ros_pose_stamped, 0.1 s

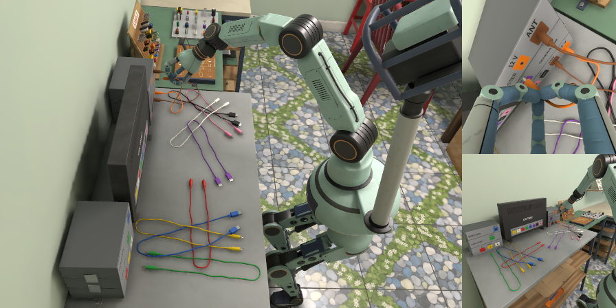R 573 -345 158, 66 2 -75, -75 -7 -66, 1, tips 0 -6 130, 9 4 133, -9 3 133. Base. Camera 481 932 1123, -9 -68 -73, -100 4 9
pose: {position: {x: 0.5734, y: -0.3448, z: 0.1581}, orientation: {x: -0.686, y: 0.636, z: -0.253, w: 0.247}}
gripper: {position: 0.0009}
thumb: {thumb_x: 0.0000, thumb_y: -0.0064, thumb_z: 0.1299}
index: {index_x: 0.0089, index_y: 0.0035, index_z: 0.1332}
middle: {middle_x: -0.0088, middle_y: 0.0035, middle_z: 0.1333}
base: {forward: 0.0000, left: 0.0000, turn_left: 0.000}

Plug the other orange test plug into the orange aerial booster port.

pose: {position: {x: 0.5923, y: -0.3512, z: 0.1442}, orientation: {x: -0.656, y: 0.660, z: -0.261, w: 0.255}}
gripper: {position: 0.0000}
thumb: {thumb_x: 0.0000, thumb_y: -0.0022, thumb_z: 0.1273}
index: {index_x: -0.0030, index_y: -0.0021, index_z: 0.1240}
middle: {middle_x: 0.0031, middle_y: -0.0023, middle_z: 0.1241}
base: {forward: 0.0001, left: 0.0000, turn_left: 0.000}
